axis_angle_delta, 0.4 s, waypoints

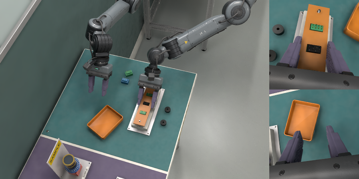R 579 -419 136, 57 -10 -81, -18 -98 0, 48. L 572 -219 55, 74 -12 -66, -17 -99 0, 49. Base. Camera 1259 -64 1302, -51 -15 -85, -15 98 -8

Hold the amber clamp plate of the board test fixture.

right position: 0.0 -0.1 0.0; rotation: -0.83 -0.14 -0.53 0.1
left position: 0.0 0.0 0.3; gripper: 3.8
base: 0.0 0.0 0.0
